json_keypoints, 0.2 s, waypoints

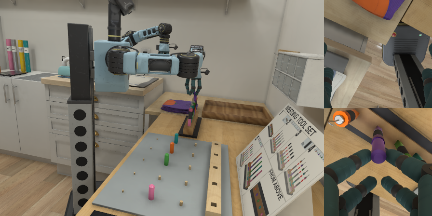R 477 -20 187, 0 0 -100, 14 -99 0, 13, tips 19 -14 132, 19 15 131, -19 11 130, -19 -9 130. L 363 269 299, 0 0 -100, 0 -100 0, 112, tips 19 66 131, 19 -66 131, -19 -66 131, -19 66 131. Base. Camera 39 -1192 466, 22 93 -29, 98 -21 6
{"right": {"points": [476.7, -20.2, 306.8, 474.6, -3.8, 186.8, 479.3, -36.5, 186.8], "thumb": [18.7, -13.9, 131.6], "index": [18.6, 15.4, 131.3], "middle": [-18.6, 11.4, 129.8], "ring": [-18.6, -9.4, 130.1]}, "left": {"points": [363.6, 268.8, 418.8, 363.4, 202.8, 298.9, 363.4, 334.5, 298.7], "thumb": [18.6, 66.1, 131.0], "index": [18.6, -66.1, 131.0], "middle": [-18.6, -66.1, 131.0], "ring": [-18.6, 66.1, 131.0]}, "base": [0.0, 0.0, 0.000]}

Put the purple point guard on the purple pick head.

{"right": {"points": [476.5, -20.1, 306.6, 475.4, -10.1, 186.6, 478.2, -29.9, 186.6], "thumb": [18.7, -11.0, 131.2], "index": [18.6, 12.4, 130.3], "middle": [-18.6, 11.8, 129.9], "ring": [-18.6, -10.3, 129.9]}, "left": {"points": [363.7, 268.5, 418.8, 363.4, 202.7, 298.8, 363.4, 334.4, 298.8]}, "base": [0.0, 0.1, 0.000]}
